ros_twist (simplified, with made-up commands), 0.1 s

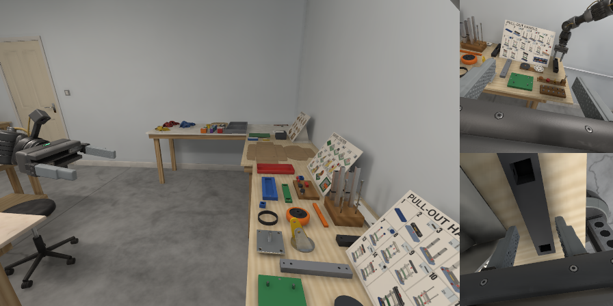R 223 -682 828, 2 25 -97, -100 8 0, 52. L 469 72 1188, 0 -99 -16, -100 0 0, 110. Base. Camera 85 -289 1353, 94 12 -33, 12 -99 -2

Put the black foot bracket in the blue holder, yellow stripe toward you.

right_twist: {linear: {x: -0.004, y: -0.001, z: -0.082}, angular: {x: 0.00, y: 0.00, z: 0.00}}
right_gripper: {position: 0.052}
left_twist: {linear: {x: 0.000, y: 0.000, z: 0.000}, angular: {x: 0.00, y: 0.00, z: 0.00}}
left_gripper: {position: 0.110}
cmd_vel: {linear: {x: 0.000, y: 0.000}, angular: {z: 0.00}}
